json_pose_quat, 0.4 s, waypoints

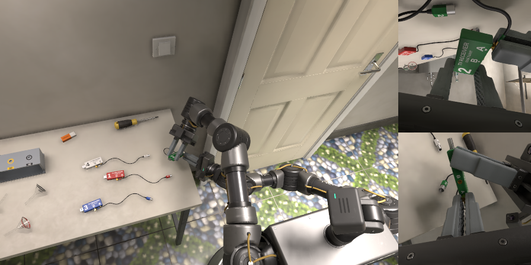R 547 273 54, 79 55 -27, 45 -22 86, 5. L 554 329 75, -60 62 -51, -79 -55 27, 29. Camera -24 539 1192, 49 -26 -83, -31 -95 11
{"right": {"position": [0.547, 0.273, 0.054], "rotation": [0.150, 0.517, 0.606, 0.586], "gripper": 0.005}, "left": {"position": [0.554, 0.329, 0.075], "rotation": [0.118, -0.736, 0.462, 0.480], "gripper": 0.029}}

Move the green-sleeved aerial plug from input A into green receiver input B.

{"right": {"position": [0.539, 0.268, 0.058], "gripper": 0.000}, "left": {"position": [0.554, 0.330, 0.075], "gripper": 0.001}}
